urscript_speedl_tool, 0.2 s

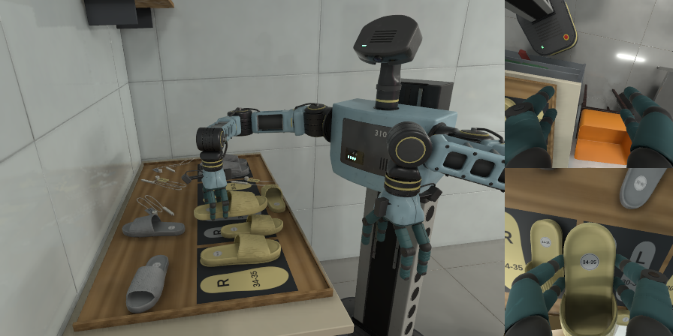R -124 483 898, 0 100 0, -31 0 95, 59, tips 19 -37 131, 19 39 131, -19 40 131, -19 -41 131. L 260 399 546, 0 100 0, 32 0 -95, 96, tips 19 56 131, 19 -56 131, -19 -57 131, -19 56 131. Base. Camera 599, -1 37 93, 100 3 0

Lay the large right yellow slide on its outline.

speedl(in_tool([0.004, -0.032, 0.000, 0.00, 0.00, 0.02]), a=5) # right
rq_move(153) # right
set_thumb([0.000, 0.000, 0.000]) # right
set_index([0.000, 0.000, 0.000]) # right
set_middle([0.000, 0.000, 0.000]) # right
set_ring([0.000, 0.000, 0.000]) # right
speedl(in_tool([0.000, -0.002, -0.001, 0.00, 0.00, 0.00]), a=5) # left
rq_move(36) # left
set_thumb([0.000, 0.000, 0.000]) # left
set_index([0.000, 0.000, 0.000]) # left
set_middle([0.000, 0.000, 0.000]) # left
set_ring([0.000, 0.000, 0.000]) # left
set_base([0.000, 0.000, 0.00])
